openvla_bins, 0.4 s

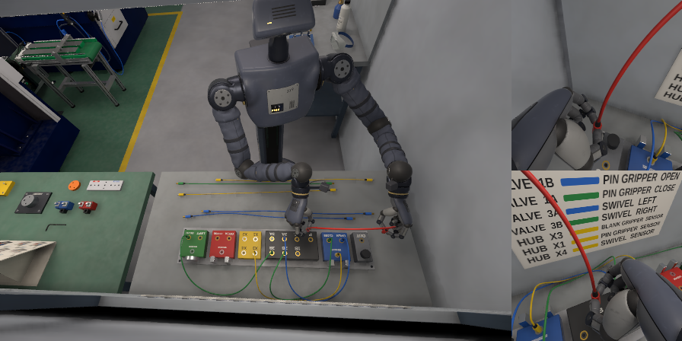R 190 221 832, 48 74 47, -67 65 -35, 1, tips 19 35 107, 18 57 109, 6 45 63, -10 42 56, -22 42 51. L 457 219 809, -42 75 51, -61 -65 45, 2, tips 18 -35 106, 19 -58 108, 7 -45 62, -10 -43 55, -22 -42 50. Base. Camera 1053, -8 -49 -87

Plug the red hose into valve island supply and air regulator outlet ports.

137 154 171 120 157 159 0 128 128 128 128 128 128 128 128 128 128 128 128 128 128 128 127 153 172 115 100 100 0 128 128 128 128 130 127 128 128 129 128 127 128 128 128 128 128 128 128
